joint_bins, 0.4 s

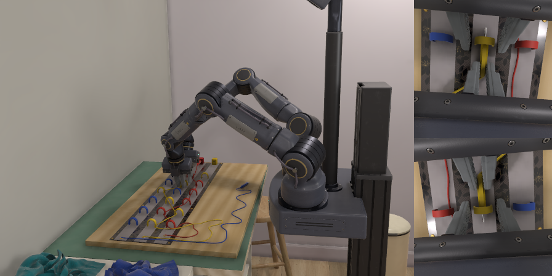R joints 22 52 29 86 -28 48 -73, 540 -150 845, 1 37 -93, 100 -2 0, 41. L joints -21 65 4 71 -3 43 -66, 540 -108 843, -1 -37 -93, -100 3 0, 10. Torso joints 508. Base. Camera 64 1595 1478, 20 -95 -25, -98 -20 -3

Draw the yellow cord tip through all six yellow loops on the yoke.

136 127 129 127 129 130 120 94 123 134 128 120 128 130 133 2 128 128 128 128
